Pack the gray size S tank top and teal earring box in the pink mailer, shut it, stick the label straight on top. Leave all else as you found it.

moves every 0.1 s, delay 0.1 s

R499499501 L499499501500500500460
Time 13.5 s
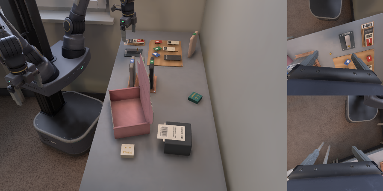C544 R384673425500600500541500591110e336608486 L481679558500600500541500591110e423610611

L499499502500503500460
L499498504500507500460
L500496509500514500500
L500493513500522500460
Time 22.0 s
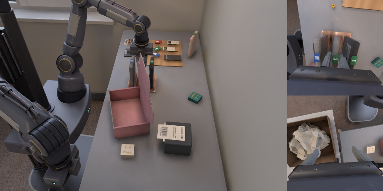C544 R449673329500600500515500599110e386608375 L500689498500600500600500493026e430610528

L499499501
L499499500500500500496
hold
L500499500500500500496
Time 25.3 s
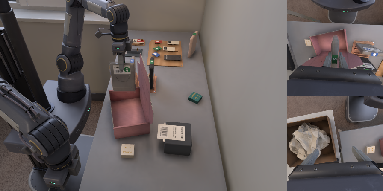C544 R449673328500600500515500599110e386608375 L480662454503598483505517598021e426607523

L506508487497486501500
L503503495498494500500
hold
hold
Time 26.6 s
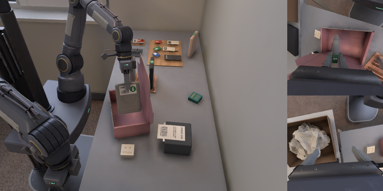C544 R449673329500600500515500599110e386608375 L485681442508589455483546587021e429608523

L503529487484499497500
L502522491490499498500
L500515495494500498540
L499506498497500499540
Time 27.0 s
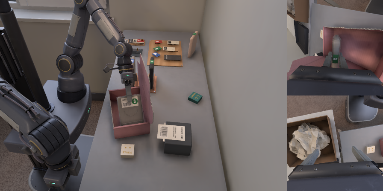C544 R449673328500600500515500599110e386608375 L487694436513576436485565574021e435611525

L499502500499500500540
L499499500500500500540
L499499501500500500540
L499499501500500500540
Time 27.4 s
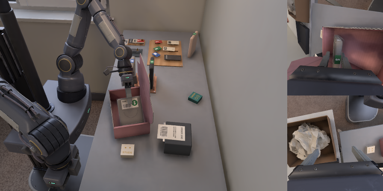C544 R449673329500600500515500599110e386608375 L487696435513574434485567573042e436612526

L499499501500500500540
L499499500500500500539
hold
hold
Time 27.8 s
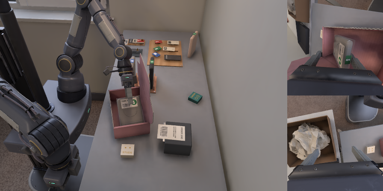C544 R449673329500600500515500599110e386608375 L487696435513574434485567573100e436612526

hold
hold
L499505502503500501500
L499512504507500502500
L498521507513500502500
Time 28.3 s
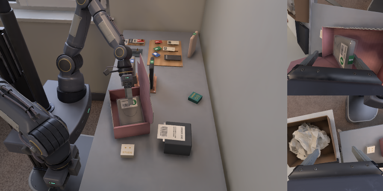C544 R449673329500600500515500599110e386608375 L487697436513576436485566574110e437612525

L497528510518500503500
L497530510519500503500
L498527509517500503500
L497519510514500503500
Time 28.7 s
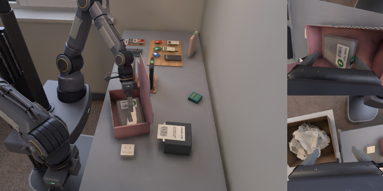C544 R449673328500600500515500599110e386608375 L486708439509589455483546587110e440611516

L497510512510500502500
L497497512506500501500
L497485510502500500500
L499471506
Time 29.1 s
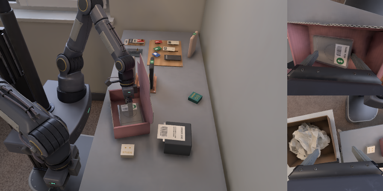C544 R449673328500600500515500599110e386608375 L486713443506595469481532593110e441611510

L499460503
L498455506
L495457514500501499500
L492464528501503498500
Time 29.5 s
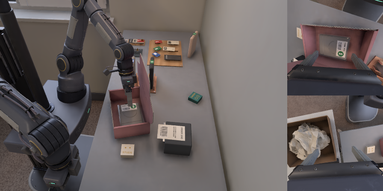C544 R449673328500600500515500599110e386608375 L485697446506595470481531593110e433608516

L489468540501504498500
L487471545501504498500
L488472545502505498500
L493471546502506497500
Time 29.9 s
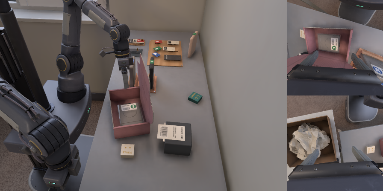C544 R449673329500600500515500599110e386608375 L481682461508595470487531594110e418607527

L500472546502506497500
L508473546502507496500
L517475544503508495460
L529481537503509495460
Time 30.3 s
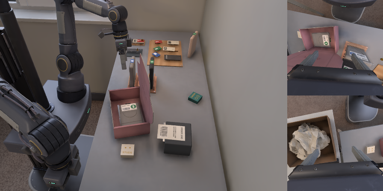C544 R449673329500600500515500599110e386608375 L481670480510595472498529596110e406608534

L539489528503510495460
L547495520504510494500
L552501512504510493500
L552508503503509494469
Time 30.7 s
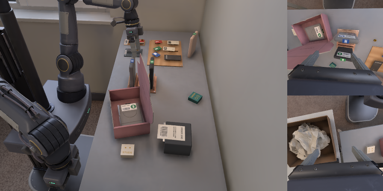C544 R449673329500600500515500599110e386608375 L497664493514596474514524596099e414607531

L553513497502508494500
L552517492502508494500
L550519489503508494500
L547521487503508494500
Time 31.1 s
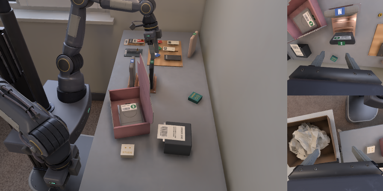C544 R449673329500600500515500599110e386608375 L517669493518595476527519594068e433610524

L547524485502508494500
L545527483502508494500
L543529481502508494500
L540531480502509494500
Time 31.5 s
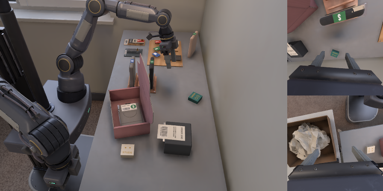C544 R449673329500600500515500599110e386608375 L538678488522595477540513591068e451618518

L538532480502509494500
L536535479502509494500
L532537479502508494500
L527537481502507495500
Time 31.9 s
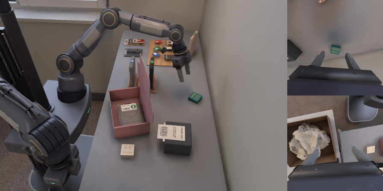C544 R449673329500600500515500599110e386608375 L557694478526594477554505584068e466630511

L522535484501505496500
L514527489
L508520493
L503509497500500499500
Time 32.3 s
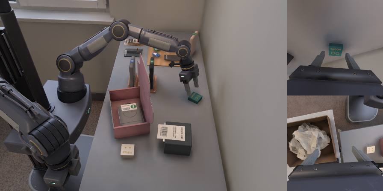C544 R449673329500600500515500599110e386608375 L567710471529593477560501580068e475641505

hold
L499499500
hold
L499500500
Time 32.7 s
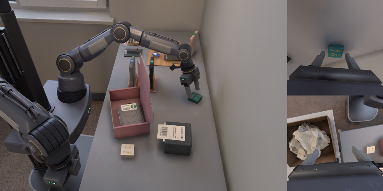C544 R449673329500600500515500599110e386608375 L568712470530593477560500580068e476643505

L500504500
L502508500
L503510499
L503510498
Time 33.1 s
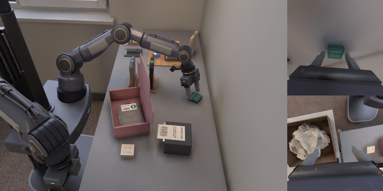C544 R449673329500600500515500599110e386608375 L569715470530593477560500580068e477644504

L502509498
L501507499
L500504500
L500501500
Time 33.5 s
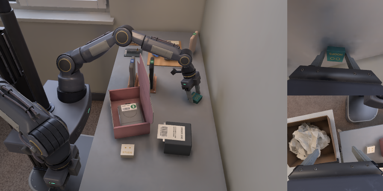C544 R449673328500600500515500599110e386608375 L570719469530593477560500580068e479647503

hold
L499499500500500500497
hold
L499499501
hold
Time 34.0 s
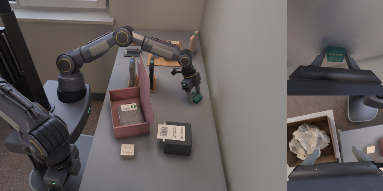C544 R449673329500600500515500599110e386608375 L570719469530593477560500580068e479647503

L499499501500500500497
hold
L499499501500500500497
hold
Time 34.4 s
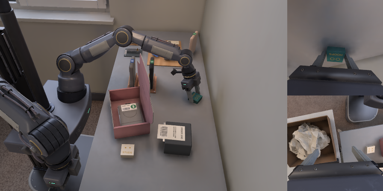C544 R449673329500600500515500599110e386608375 L570719469530593477560500580062e479647503

L499499500500500500497
hold
L499499500500500500497
hold
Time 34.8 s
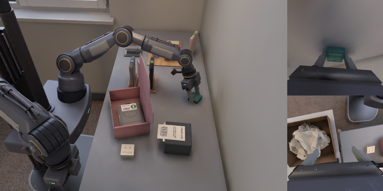C544 R449673329500600500515500599110e386608375 L570719469530593477560500580056e479647503

hold
hold
L499491501
L499481501
L500468500
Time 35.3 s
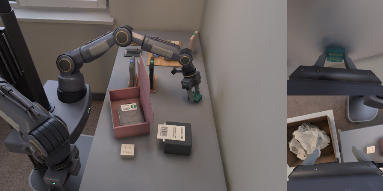C544 R449673329500600500515500599110e386608375 L570716469530593478560500580054e479647503

L499460500
L498455501
L494456503500501500500
L483459507500503500500
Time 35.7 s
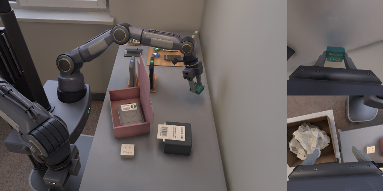C544 R449673328500600500515500599110e386608375 L570699469530593477560500580054e477643502

L472462511500505500500
L463464515500506500500
L460467516500506500500
L458468516500507500500
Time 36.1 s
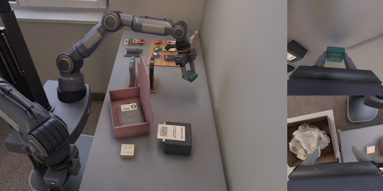C544 R449673329500600500515500599110e386608375 L557683474528593475566500575054e467630508

L457469515500507500500
L456471514500507501500
L454473513500508501500
L452475511500508500500
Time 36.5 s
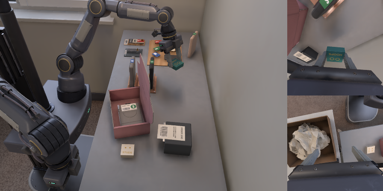C544 R449673329500600500515500599110e386608375 L539670480526593473574500567054e451618518

L451477509500508500500
L449480507500509501500
L447483505500509501500
L446487502500509501500
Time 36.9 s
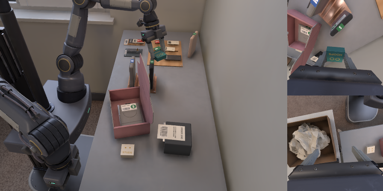C544 R449673329500600500515500599110e386608375 L517661483522593470582499558054e432610525

L446492498500510501500
L447499493500510501500
L449506487500510500500
L454514479500510500500
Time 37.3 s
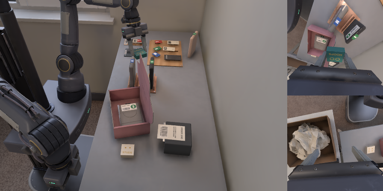C544 R449673329500600500515500599110e386608375 L494659481517593467589500545054e414607531

L462521473500510501500
L471528467500509501500
L481531465500508500500
L490534462499507500500
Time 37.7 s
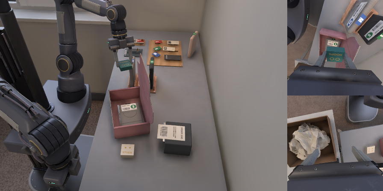C544 R449673329500600500515500599110e386608375 L480670469512593465595500532054e407608533

L497534461499506500500
L505533461500505500500
L511533460500504500500
L515531462499503500500
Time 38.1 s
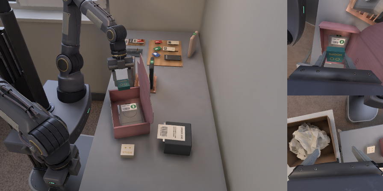C544 R449673329500600500515500599110e386608375 L480685452509593464597500524054e420607528

L516529465499503500500
L513521474500502499500
L508513484500501499500
L504505493
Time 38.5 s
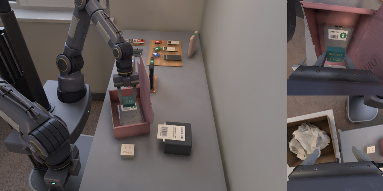C544 R449673328500600500515500599110e386608375 L486696438507593464598500520054e436610517

hold
hold
hold
hold
L500505501
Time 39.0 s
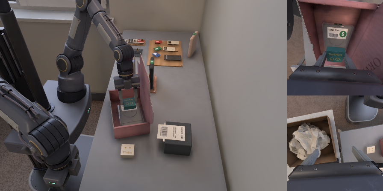C544 R449673328500600500515500599110e386608375 L486697437508593464598500520054e439611515

L500513501
L499522502
L499527502
L499524501
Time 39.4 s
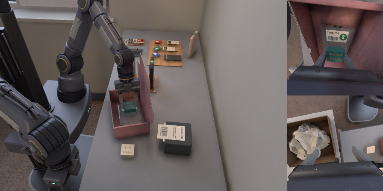C544 R449673328500600500515500599110e386608375 L486702437508593464598500520054e441611514

L499517501
L499512501
L499509501500501500516
L500504501
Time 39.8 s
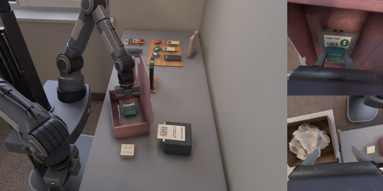C544 R449673328500600500515500599110e386608375 L486712437508593464598500520054e445613512

hold
hold
hold
hold
R504498507500496499500 L499492501
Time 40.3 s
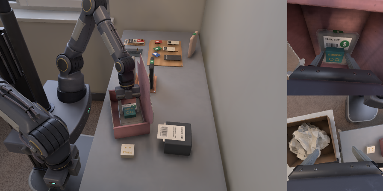C544 R449673328500600500515500599110e386608375 L487712437507593463598500519070e446614512

R510496514500490499500 L499482501
R519492524500483498500 L498469503
R527490533500476498460 L495461507501500500500
R531489538500472497460 L489458516503500500500
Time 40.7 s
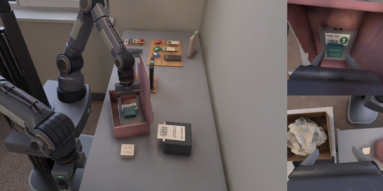C544 R454672334501600500501500600110e386608375 L486705438507593464598500519070e442612514

R533488540501471497460 L484460525504500499460
R533488541501471497500 L482461531505499499460
R533489540501471496460 L483463534506499499460
R533489539501471496460 L488463535507500499500
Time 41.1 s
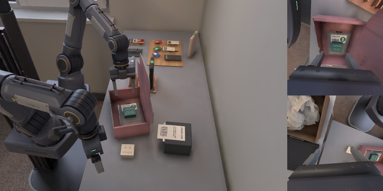C544 R468667351505600502459500591093e390608373 L481687447509595469598497520070e427608523

R533488539501471497460 L493463536507500499460
R534488541500470497460 L500462537507500499500
R532489540500471496469 L507464537507500499500
R532489540501471496500 L516467536507500499500
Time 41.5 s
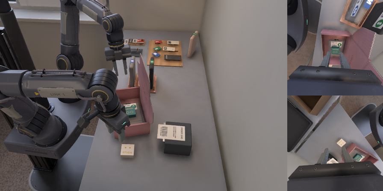C544 R483662368507600506423502564036e401610370 L478671462511597478598494520030e415607529

R532488540501471497500 L525469535506500499500
R532489539501471497500 L531474530504500499500
R532489539501471496500 L532478526503500499500
R531489538501472496500 L525485519
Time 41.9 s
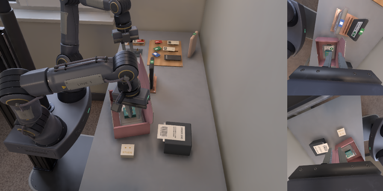C544 R498658386508599511403505524019e416614371 L488658477512598486598490519019e416607529

R528490536501474497500 L516491512502500500500
R521492528500480498500 L507495506
R513494518500487498500
R505497508
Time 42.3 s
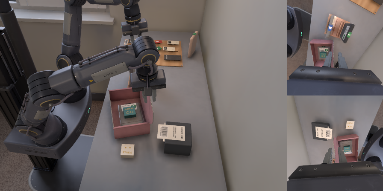C544 R510654400507599515401509487019e432620377 L496653483512599488598490518019e421608528

R501499502
hold
hold
hold
hold
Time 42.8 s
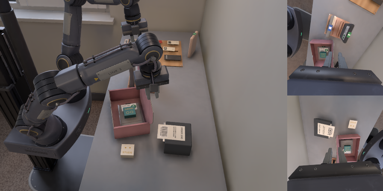C544 R511653403507599515402510482019e434621378 L496653483512599488598490518019e421608528

R498499500
R498498500 L499500499
hold
R499499500500499500500
hold
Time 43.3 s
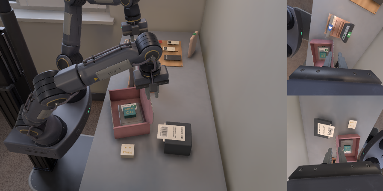C544 R511653402508599515402510482019e434621378 L496653483512599488598490518019e421608527

hold
R498502500e501504498 L499501500
R499509500e501510498 L499508500e500509500
R499517499e500517499 L499517500e500516500
